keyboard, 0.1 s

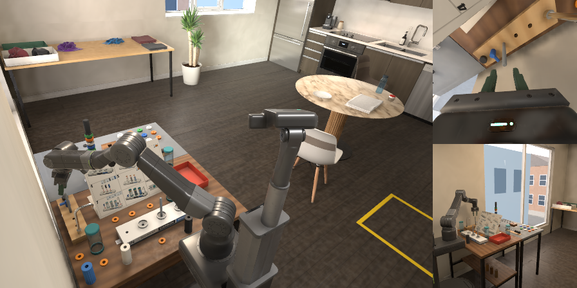R -643 951 952, -26 97 -3, 13 0 -99, 36. Base. Camera 1141, 4 56 83, 100 -8 0

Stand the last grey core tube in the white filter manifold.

> f4
